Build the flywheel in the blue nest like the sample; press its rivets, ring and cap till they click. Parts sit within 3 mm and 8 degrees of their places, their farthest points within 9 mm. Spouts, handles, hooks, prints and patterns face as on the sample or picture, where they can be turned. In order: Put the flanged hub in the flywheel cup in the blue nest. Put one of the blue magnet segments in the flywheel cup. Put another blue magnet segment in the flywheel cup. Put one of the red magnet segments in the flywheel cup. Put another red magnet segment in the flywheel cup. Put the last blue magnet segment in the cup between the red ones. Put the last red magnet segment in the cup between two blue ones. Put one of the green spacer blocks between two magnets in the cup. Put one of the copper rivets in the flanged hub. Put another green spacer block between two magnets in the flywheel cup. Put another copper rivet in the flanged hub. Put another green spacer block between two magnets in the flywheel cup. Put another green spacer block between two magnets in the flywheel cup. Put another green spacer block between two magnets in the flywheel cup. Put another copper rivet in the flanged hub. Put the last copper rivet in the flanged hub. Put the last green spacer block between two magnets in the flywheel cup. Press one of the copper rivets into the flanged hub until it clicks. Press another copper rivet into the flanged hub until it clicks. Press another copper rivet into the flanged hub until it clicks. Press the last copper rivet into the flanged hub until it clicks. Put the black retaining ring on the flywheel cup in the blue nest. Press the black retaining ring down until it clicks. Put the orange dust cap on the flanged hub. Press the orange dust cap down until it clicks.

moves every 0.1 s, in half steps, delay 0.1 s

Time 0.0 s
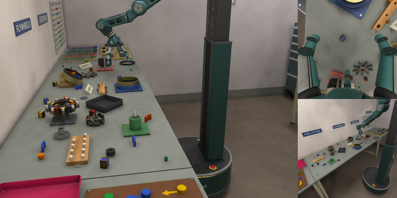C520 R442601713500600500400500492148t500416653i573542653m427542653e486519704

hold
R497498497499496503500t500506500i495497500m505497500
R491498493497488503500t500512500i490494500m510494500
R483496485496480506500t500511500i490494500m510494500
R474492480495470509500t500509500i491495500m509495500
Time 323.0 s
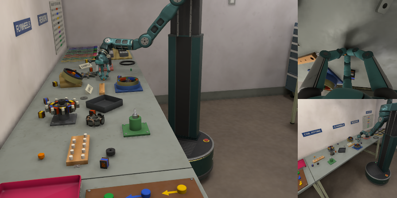C520 R420632719506597477571512570003t500488652i506504650m491505652e493573733

Rt500498500i502501500m498501500
Rt500498500i503502500m498501500
Rt500497500i504502500m497502500
Rt500494500i507504501m494504500
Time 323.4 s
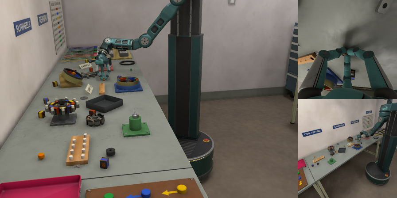C520 R420632719506597477571512570007t500486652i508505650m489506652e493573733

Ri507504502
hold
Ri503502501
Ri503502501
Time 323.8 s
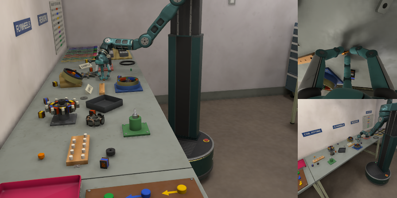C520 R420632719506597477571512570020t500480652i515508651m483510652e493573733

hold
R500498500i503502502
R500496500i504502502
hold
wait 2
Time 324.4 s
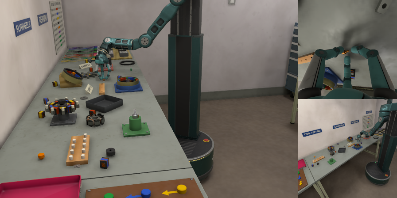C520 R420632719506597477571512570023t500480652i518510653m483510652e493573733

R500496500507498501500
R500492500515496505500
R500488496525496507500i499500500
R501488493533498510500
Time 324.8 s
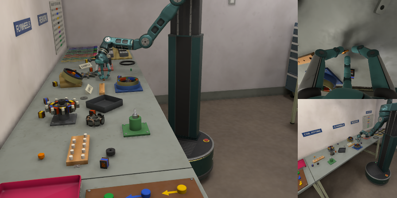C520 R420631719505599484569508572024t500480652i519511653m483510652e494573732

R502488490537500510500
R504490490537500510500
R504494490537500510500
R504496490537500510500
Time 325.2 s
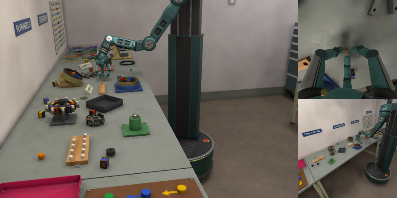C520 R420629718497599510569495572023t500480652i518510653m483510652e499577725

R504496490537500510500
R502496488538500512500
R503500488538500512500
R503500488537500510500
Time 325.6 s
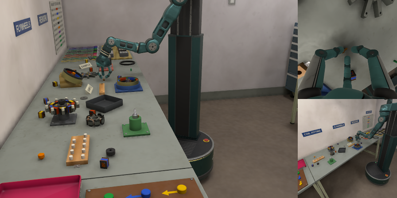C520 R420628717490593536570481569023t500480652i518510653m483510652e503579718

R504500490537500510500
R502502490537500510500
R504504490537500510500
R502502490537500510500
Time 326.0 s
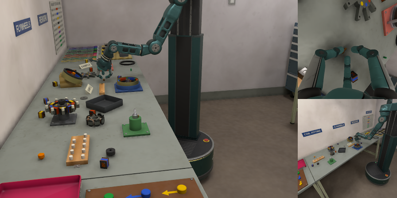C520 R421628715483579559572469562023t500480652i518510653m483510652e506580712

R503504492538500512500
R501506493535500511500
R502506495529500507500
R501506497520500507500
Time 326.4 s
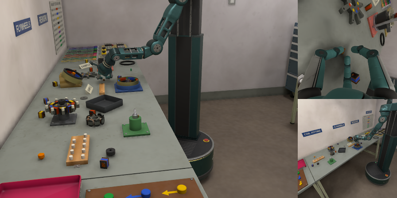C520 R421628714478560577575460553023t500480652i518510653m483510652e507580707

R499512503513498505500
R498518505
R499518503503500501500
R501516502
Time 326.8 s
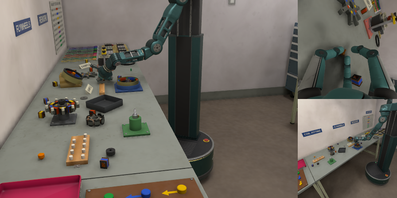C520 R421631715476553581576458550023t500480652i518510653m483510652e506579705

R500510500
hold
R503506501499500498500
Rt500499501
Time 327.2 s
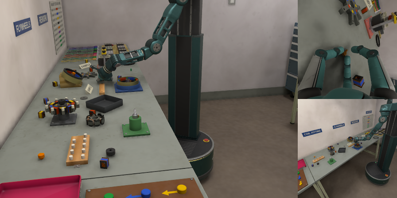C520 R421632715476552582576458549022t500481652i518510653m484510652e506578704

Rt500501501i497498500m501499501
Rt500504501i495497500m503498501
Rt500504500i495497499m504498500
R501504502t500501500i497499499m501499500
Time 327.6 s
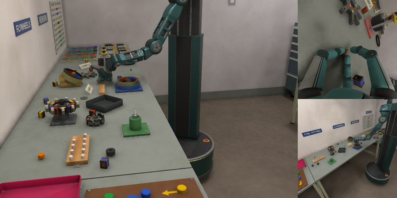C520 R421632715476552582576457550016t500484653i515508653m486508653e506579704

Rt500504498i494496497m506497497
Rt500507497i490494495m509495495
hold
Rt500504498i498499499m504498498
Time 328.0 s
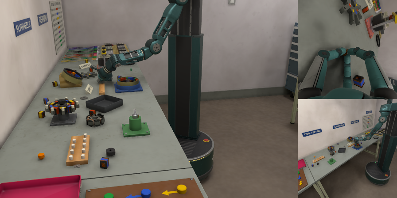C520 R421632715476553582576457550006t500487652i506504649m489507651e506579704

Rt500502499i503502501m503498499
hold
Ri502501501m503498499
R500498500
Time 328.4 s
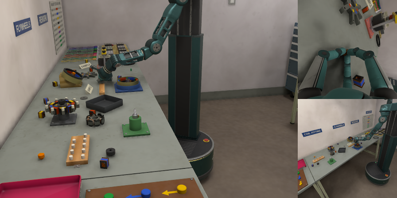C520 R421632715476553582576457550007t500486652i508504649m488507652e506579704

R500490500
R500480500497500499500
R500468496486502497500
R501462491473504492500
